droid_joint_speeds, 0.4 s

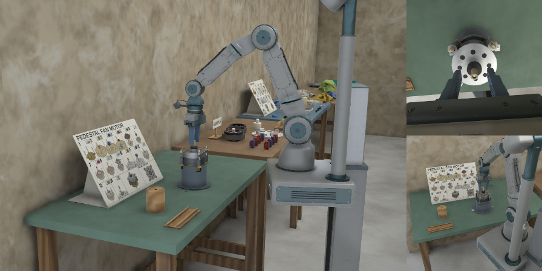R joints 6 17 -4 116 2 47 7, 483 -74 1019, 1 0 -100, -32 -95 0, 45. Torso joints 548. Base. Camera 305 1854 1450, 7 -98 -21, -100 -7 1

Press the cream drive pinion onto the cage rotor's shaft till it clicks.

[-0.02, -0.32, -0.01, -0.10, -0.03, 0.43, 0.03, 0.59, 0.000, 0.000, 0.000, 0.000]
